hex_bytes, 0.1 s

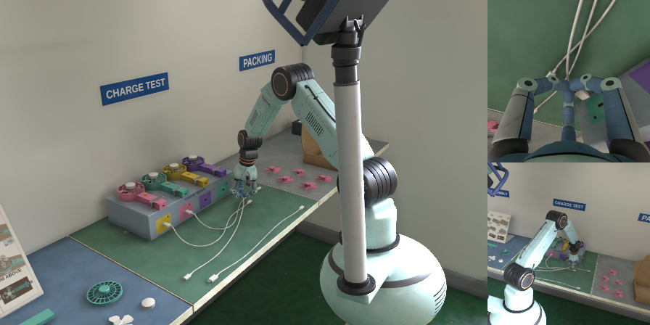R -13 761 1484, -13 99 9, -92 -15 36, 0, tips 0 -6 133, 7 4 134, -5 3 133. Base. Camera 796, 0 38 92, 100 1 0

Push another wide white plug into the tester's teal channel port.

7F1833806800800800FFF800800800800800800800800800800800800
